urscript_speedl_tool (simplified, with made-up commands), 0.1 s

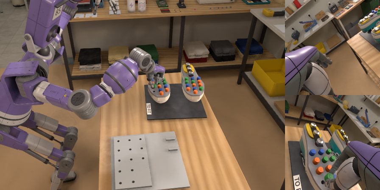R 47 725 1042, 2 100 2, 67 -3 74, 5, tips 15 32 124, 16 60 125, 6 44 63, -10 42 56. L -223 554 1521, 0 100 0, -100 0 -10, 96, tips 15 12 123, 21 -106 124, 4 -106 125, -13 -107 122. Base. Camera 911, -1 60 80, 100 1 0

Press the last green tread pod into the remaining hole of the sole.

right: speedl(in_tool([0.000, -0.007, 0.046, 0.00, 0.00, 0.00]), a=5)
right: rq_move(255)
right: set_thumb([0.000, 0.000, 0.000])
right: set_index([0.000, 0.000, 0.000])
right: set_middle([0.000, 0.000, 0.000])
right: set_ring([0.000, 0.000, 0.000])
left: speedl(in_tool([0.000, 0.000, 0.000, 0.00, 0.00, 0.00]), a=5)
left: rq_move(0)
left: set_thumb([0.000, 0.000, 0.000])
left: set_index([0.000, 0.000, 0.000])
left: set_middle([0.000, 0.000, 0.000])
left: set_ring([0.000, 0.000, 0.000])
set_base([0.000, 0.000, 0.00])
